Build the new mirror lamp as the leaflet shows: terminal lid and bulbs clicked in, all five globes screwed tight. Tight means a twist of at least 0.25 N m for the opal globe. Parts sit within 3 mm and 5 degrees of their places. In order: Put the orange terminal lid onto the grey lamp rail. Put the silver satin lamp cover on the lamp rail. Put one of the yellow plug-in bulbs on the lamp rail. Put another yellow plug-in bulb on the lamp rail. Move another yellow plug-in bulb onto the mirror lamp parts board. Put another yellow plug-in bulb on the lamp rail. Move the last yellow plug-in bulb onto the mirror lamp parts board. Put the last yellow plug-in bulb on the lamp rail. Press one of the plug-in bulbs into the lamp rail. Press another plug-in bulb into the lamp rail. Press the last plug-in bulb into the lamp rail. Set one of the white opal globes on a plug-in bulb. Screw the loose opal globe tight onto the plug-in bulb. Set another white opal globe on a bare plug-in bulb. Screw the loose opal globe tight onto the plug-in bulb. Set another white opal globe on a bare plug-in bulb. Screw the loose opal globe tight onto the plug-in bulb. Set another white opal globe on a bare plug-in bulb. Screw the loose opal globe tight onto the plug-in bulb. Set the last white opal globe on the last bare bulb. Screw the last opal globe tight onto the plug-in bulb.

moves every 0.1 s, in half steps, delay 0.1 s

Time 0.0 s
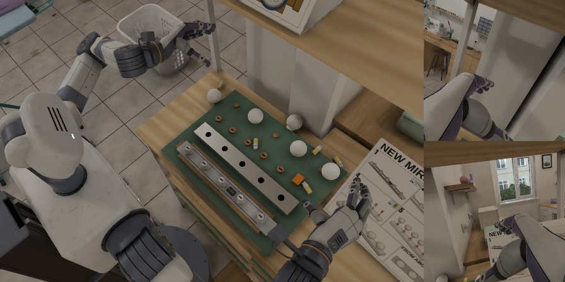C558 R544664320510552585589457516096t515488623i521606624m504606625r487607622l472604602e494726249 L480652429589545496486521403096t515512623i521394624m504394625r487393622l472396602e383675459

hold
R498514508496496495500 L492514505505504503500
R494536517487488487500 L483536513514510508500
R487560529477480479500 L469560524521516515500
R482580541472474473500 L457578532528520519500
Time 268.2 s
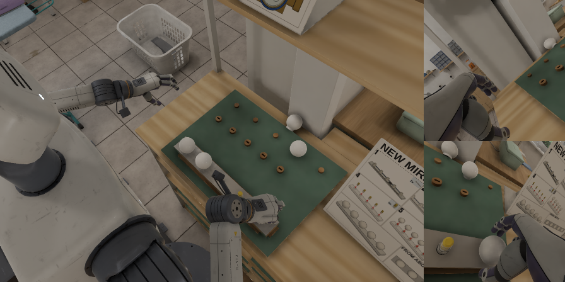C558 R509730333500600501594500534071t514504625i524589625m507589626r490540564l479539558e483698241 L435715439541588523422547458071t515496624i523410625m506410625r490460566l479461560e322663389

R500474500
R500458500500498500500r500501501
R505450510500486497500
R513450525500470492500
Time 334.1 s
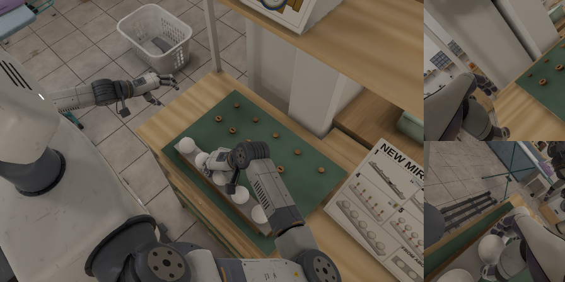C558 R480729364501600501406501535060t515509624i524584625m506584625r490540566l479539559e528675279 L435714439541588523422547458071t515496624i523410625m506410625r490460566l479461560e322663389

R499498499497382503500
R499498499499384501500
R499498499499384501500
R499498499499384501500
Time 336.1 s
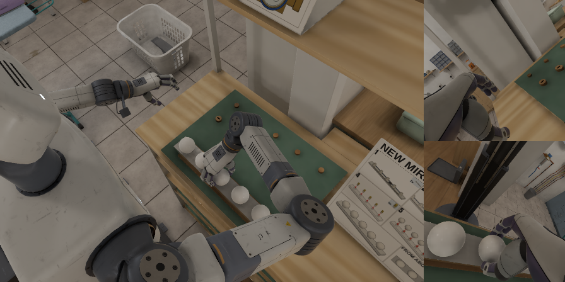C558 R480729364500600500406500466046t516515624i524577625m507577625r490540558l479540553e527665304 L435715439541588522422547458071t515496624i523410625m506410625r490460566l479461560e322663389

R499500501500614500500
R499500501501612499500r500501499l500501499
R497500503501612499500e495528407
R497500503501610501500e459566406
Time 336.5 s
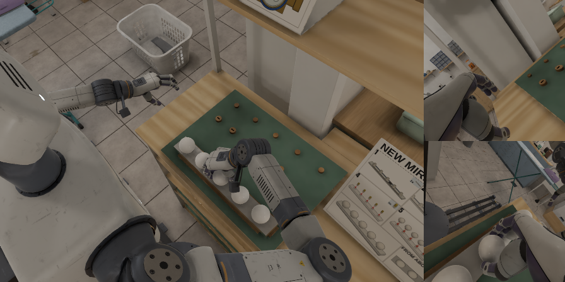C558 R480729364501600500411501546046t516515624i523577625m507577625r490541557l478541551e532669283 L435714439541588523422547458071t515496624i523410625m506410625r490460566l479461560e322663389

R500500503501610501500r499502499e431584416
R501500501500610500500
R501500501500612497500
R501500501500614497500
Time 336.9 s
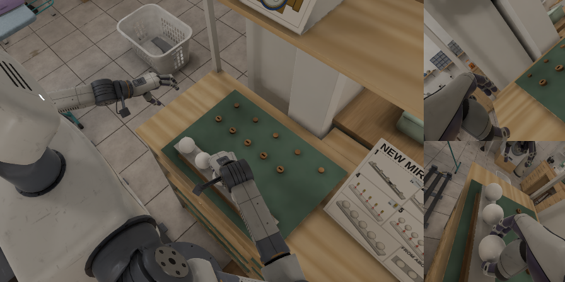C558 R480729364499600500471500596046t515516624i523577625m507577625r490543556l478541551e520683266 L435714439541588523422547458071t515496624i523410625m506410625r490460566l479461560e322663389

R503500503499616499500
R503500503499616499500
R504500501497616497500
R503500500497616497500
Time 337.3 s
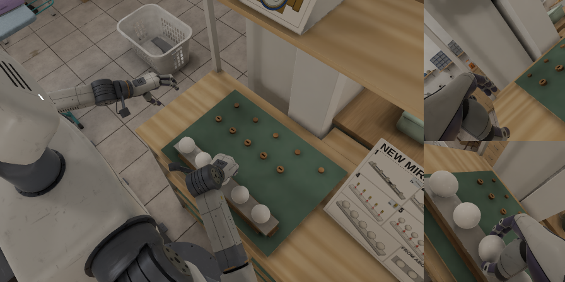C558 R480729364499600501551500586046t516515624i524577625m507577625r490543556l478541551e497699264 L435714439541588523422547458071t515496624i523410625m506410625r490460566l479461560e322663389

R501500499497606497500
R501500499499592499500t501516497
R501500499499562499500t501508499i500497500m500497499
R501500499499530499500t500499500i500501500m500501500
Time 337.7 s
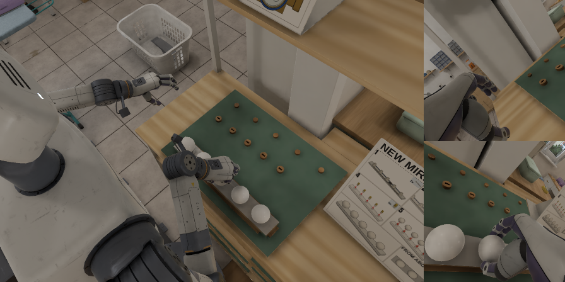C558 R480729364500600501595500532047t516515624i524577625m507577625r490543556l478541551e472705275 L434715440541588523422547458071t515496624i523410625m506410625r490460566l479461560e322663389

R501500499499490499500t500498500i500503500m500503500
R501500501497452500500t500496500i500505500m500505500
R501500501497420500500t499495500i500506500m500507500r500498502l500499502
R500500500500400500500m500505500r500499504l500499503
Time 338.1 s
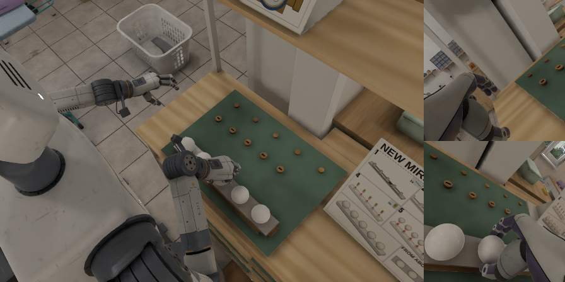C558 R481729364501600500589500546055t517511624i524580625m507581625r490543556l478541551e472705275 L435715439541588523422547458071t515496624i523410625m506410625r490460566l479461560e322663389

R499500499501390501500t499498500r501497505l501498506e620468442
R497500500500388503500t499500500i500501500r500499506l500500504
R497500500499388501500l500500502
R497500500500388503500r500500504l500500502
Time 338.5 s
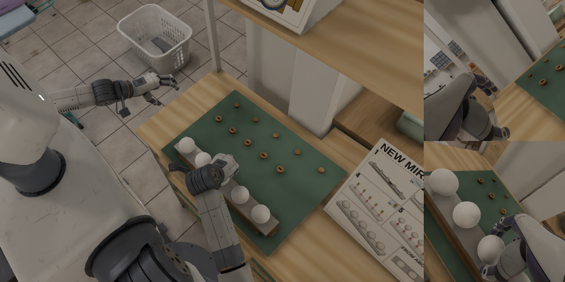C558 R481729364501600500531500595061t515508624i524584625m507584625r490540562l478540556e494700264 L435714439541588523422547458071t515496624i523410625m506410625r490460566l479461560e322663389

R497500500500386503500t500501500
R499500499500388503500r500500502
R499500499500390503500l501500502
R500500500499388504500r500500501
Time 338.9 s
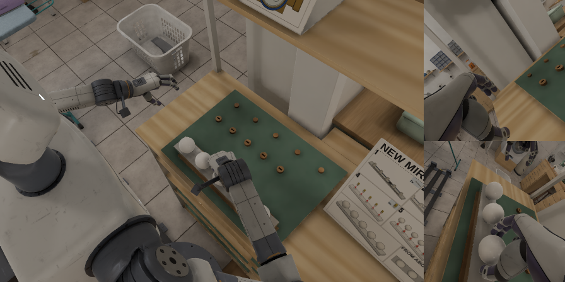C558 R480729364502600500462501592060t515509624i524584625m507584625r490540565l478540558e518685266 L435714439541588523422547458071t515496624i523410625m506410625r490460566l479461560e322663389

R500498500499388504500
R497496500500388503500
R496498499500388503500l500499500
R497498500499388504500
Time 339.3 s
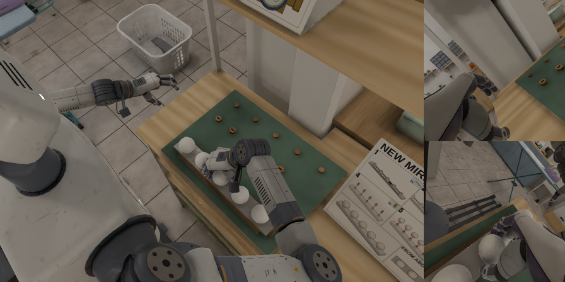C558 R480729364501600501404501527060t515509624i524584625m507584625r490540566l479540559e528674281 L435715439541588523422547458071t515496624i523410625m506410625r490460566l479461560e322663389

R499498499497388503500
R499498499499386501500
R499500499499386501500
R499498499499388501500t500501500i500498500m500499500
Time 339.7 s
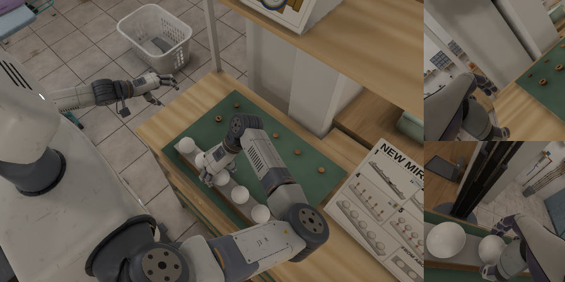C558 R480729364500600501414501449060t515509624i524584625m507584625r490540566l479539559e525670301 L435715439541588523422547458071t515496624i523410625m506410625r490460566l479461560e322663389

R499498499499400501500t500512500i500488500m500488500e471468576
R500498500499412499500i500488500e482454567
R501500499499442499500t500507500i500497500m500493500
R501500499499472499500t500503499m500503499
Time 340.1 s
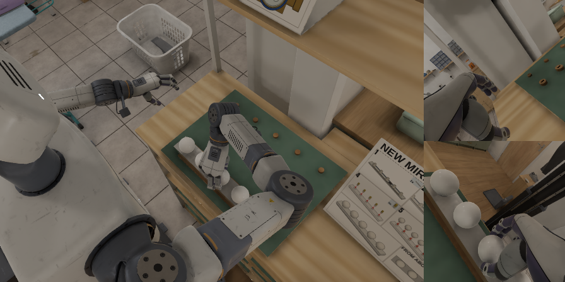C558 R480729364500600500465500406048t515514625i524577626m507577626r490540566l479539559e520663318 L435715439541588523422547458071t515496624i523410625m506410625r490460566l479461560e322663389

Rt500509499i499498500m500500499r500500497l500501498
Rt500515498i499494499m500497498l501500497
Rt500514498m500495499r500500497l501501497
R499498499499518501500t501517498i500491499m500492499r500500497l501501498
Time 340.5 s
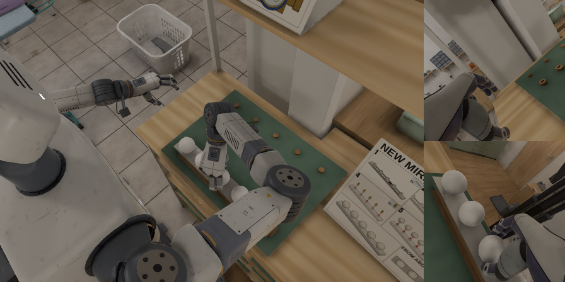C558 R480729364500600500471500404048t515515624i523577625m507578625r490540563l479539557e519661320 L435715439541588523422547458071t515496624i523410625m506410625r490460566l479461560e322663389

R499498499500544500500r500500497l501501498
R499500499500570500500r500500497l500500498e525512458
R499500499501590501500t502516497r500500497l500500498
R499500499501602501500t502517497l500500498
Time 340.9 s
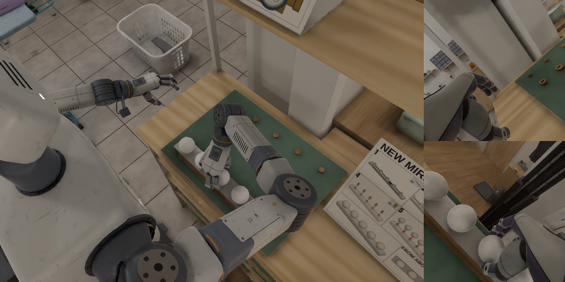C558 R480729364500600500438500421047t514515625i524576626m507577625r490540560l479540554e521663315 L435715439541588522422547458071t515496624i523410625m506410625r490460566l479461560e322663389

R497500500500604500500r500501497l500501498
R499500501500604500500e530520411
R499500501501604501500
R500500500501606501500t503517497r499501499l500501499
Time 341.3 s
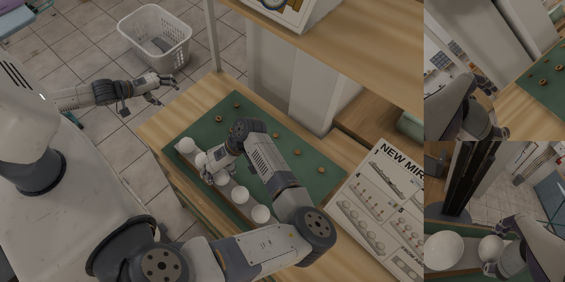C558 R480729364500600500401500485046t514515624i524576626m507577625r491541557l479541552e528668299 L435714439541588522422547458071t515496624i523410625m506410625r490460566l479461560e322663389

R500500500501604499500
R500500500501602499500
R500498500503600500500r500502499
R500498500501600501500
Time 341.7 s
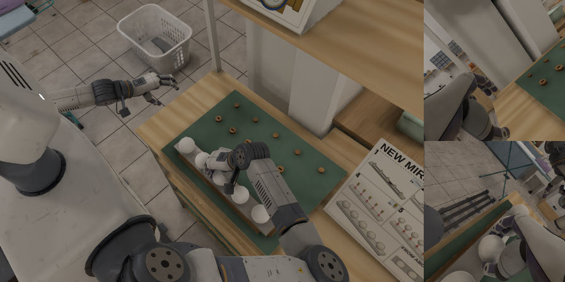C558 R480729364500600500417501556046t515515624i524577626m507577625r490541557l478542551e530672280 L435715439541588522422547458071t515496624i523410625m506410625r490460566l479461560e322663389

R500500500500600500500
R499500501501600499500
R499498501501602499500
R501498501500598497500
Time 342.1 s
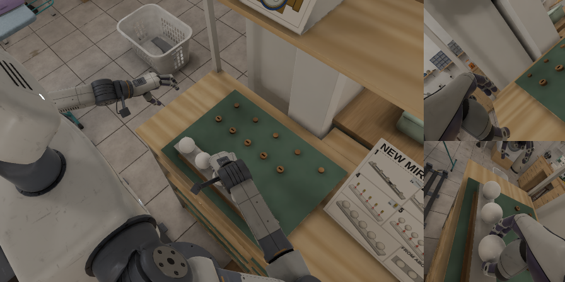C558 R480729364499600500475500597046t515515624i524577626m507577625r490543556l478542551e524680267 L435714439541588522422547458071t515496624i523410625m506410625r490460566l479461560e322663389

R501498501500586497500
R501498501500562497500t503516497i498491498m499493498
R501498501500532497500
hold
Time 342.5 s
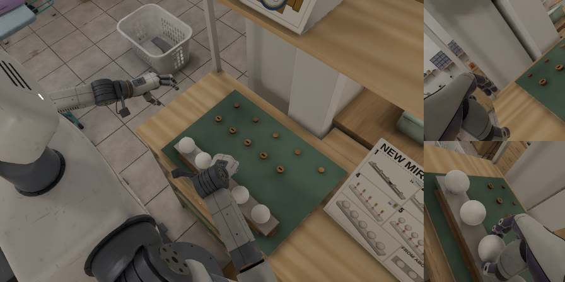C558 R480729364499600500528500596046t515515624i524577625m506577625r490543556l478542551e508693264 L435714439541588522422547458071t515496624i523410625m506410625r490460566l479461560e322663389

hold
hold
hold
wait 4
Rt500517498
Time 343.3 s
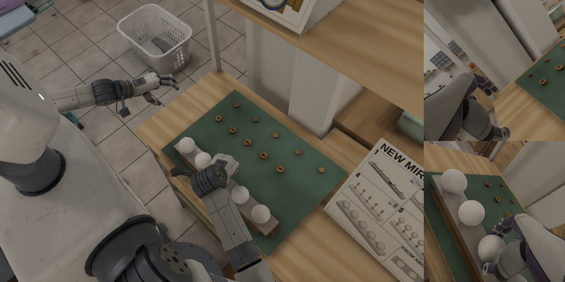C558 R480729364500600500529500596046t516515624i524576625m506576625r490543556l478542551e507693265 L435714439541588523422547458071t515496624i523410625m506410625r490460566l479461560e322663389

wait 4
R500498500500510500500
R500498500500522500500t501526495i499487498m500490498
R500498500500534500500t502535491i498483497m500486496
R501498501500542500500t502535490i498482496
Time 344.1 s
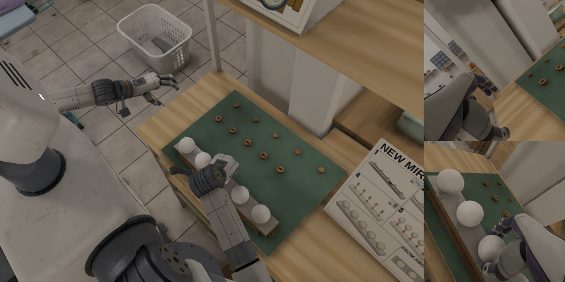C558 R480729364500600500536500593046t515515624i524576625m506576625r490543556l478542551e504695265 L435714439541588523422547458071t515496624i523410625m506410625r490460566l479461560e322663389

R500498500500546500500t503536490i498481496m500484496
R501498499501548499500
R503498500501548499500
R503498500499548499500e452516529
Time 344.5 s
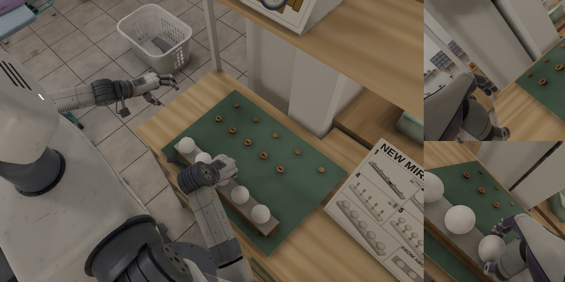C558 R480729364500600500564500577045t514516624i524576625m506576625r490543556l478542551e494700268 L435714439541588523422547458071t515496624i523410625m506410625r490460566l479461560e322663389

R501498499499550499500
R501498499500546500500t508536490m499484495
R501498499500536500500t511536490
R503498497499524499500
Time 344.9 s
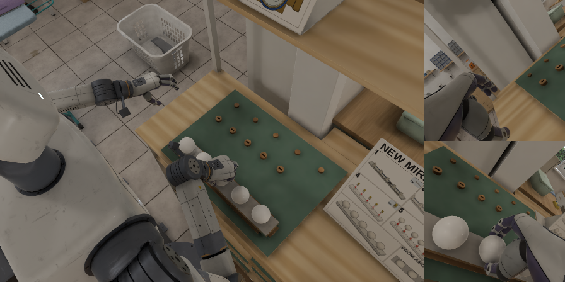C558 R480729364500600500586500552044t508516624i525574625m507576626r490543556l478542551e484703274 L435715440541588522422547458071t515496624i523410625m506410625r490460566l479461560e322663389

R503496497499520499500t515536489m499483494
R501496499500518500500
R500500500500496500500t517536489
hold
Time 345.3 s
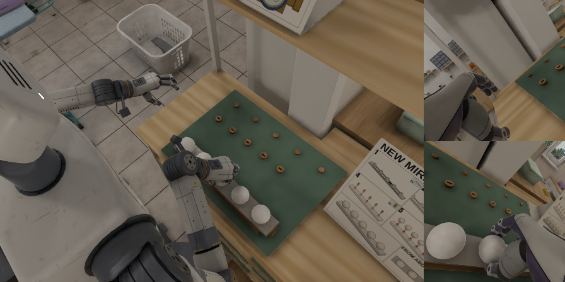C558 R480730364500600500592500539044t508517624i526574625m507576625r490543556l478542551e479704276 L435715439541588523422547458071t515496624i523410625m506410625r490460566l479461560e322663389

Rt518537489i496482495
hold
hold
Rt512525495i497488498m499489497
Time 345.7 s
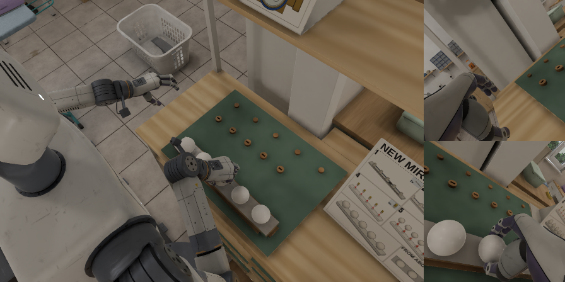C558 R480730364500600500590500544044t510516624i525575625m507576625r490543556l478542551e481704275 L435714439541588523422547458071t515496624i523410625m506410625r490460566l479461560e322663389

Rt503506500i499497500m500497500
Rt500498500i500501500m500501500
Rt500497500i500503500m500503500
Rt502493500i500507500m500506500r500500501l500500501
Rt504486499i499516499m500516499r500498504l501498503
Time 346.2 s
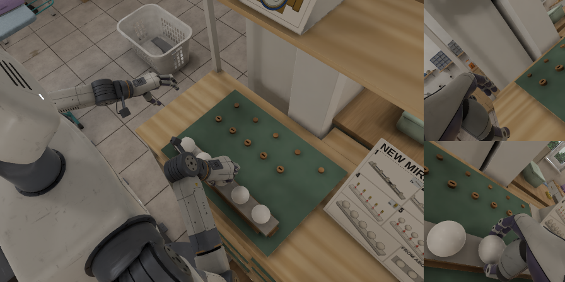C558 R481730364500600500590500544048t509514624i525576625m507577626r490543556l478542551e480704276 L435714439541588523422547458071t515496624i523410625m506410625r490460566l479461560e322663389

Rt505489500i499511500m500511500r500499503l500499503
Rt504495500m500506500r500498506l501498505
Rt502501500r500500504l500499503
Rr500500504l500500503
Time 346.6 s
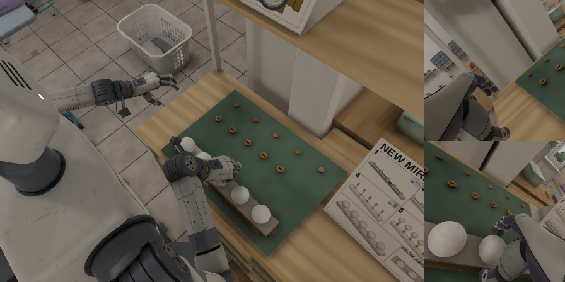C558 R480729364500600500590500543073t513502624i524590625m507590625r490542559l478540554e480704276 L435715439541588523422547458071t515496624i523410625m506410625r490460566l479461560e322663389

Rr500500502l500500502
Rr500500502
R500498500r500500502l500500501
R501496499r500500502l500500501
R501488499t500501501r500499501
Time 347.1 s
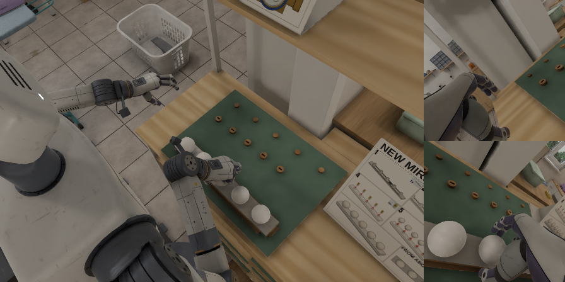C558 R480729364500600500590500543071t515504624i524590625m507590626r490541565l478540558e480704276 L435715439541588523422547458071t515496624i523410625m506410625r490460566l479461560e322663389

R500470500r500499501
R504452498501498499500
R519448485503496497500
R539454468505492494500e542492471
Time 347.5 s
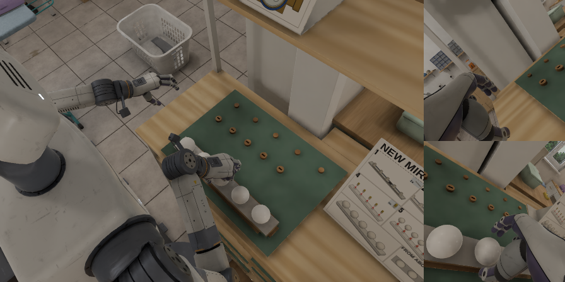C558 R481723364501600501590499543070t515504625i524590625m507590626r490540566l478540559e481704277 L435715439541588523422547458071t515496624i523410625m506410625r490460566l479461560e322663389

R564466450508488491500e562484435
R579478437509484490500e570474404
R587482431511484488500e572462385
R589482429511484485500e570448378
